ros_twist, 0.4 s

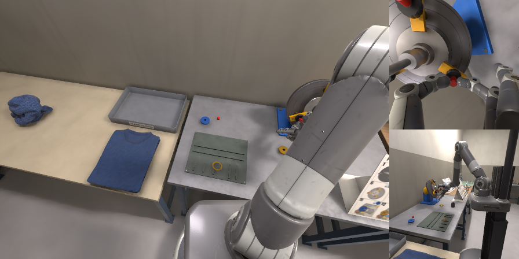R 539 -346 1045, 87 -17 -46, -29 57 -77, 12, tips 0 -20 158, 30 96 175, 0 15 159, -30 104 173. Base. Head 0 54. Camera 13 157 1693, 59 0 -81, 0 -100 0

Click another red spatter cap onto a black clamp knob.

twist: {linear: {x: 0.011, y: -0.002, z: -0.004}, angular: {x: 0.00, y: 0.00, z: 0.00}}
gripper: {position: 0.000}
thumb: {thumb_x: 0.000, thumb_y: 0.009, thumb_z: -0.004}
index: {index_x: 0.000, index_y: 0.000, index_z: 0.000}
middle: {middle_x: 0.000, middle_y: -0.016, middle_z: -0.009}
ring: {ring_x: 0.000, ring_y: 0.000, ring_z: 0.000}
cmd_vel: {linear: {x: 0.000, y: 0.000}, angular: {z: 0.000}}
head: {pan: 0.00, tilt: 0.00}
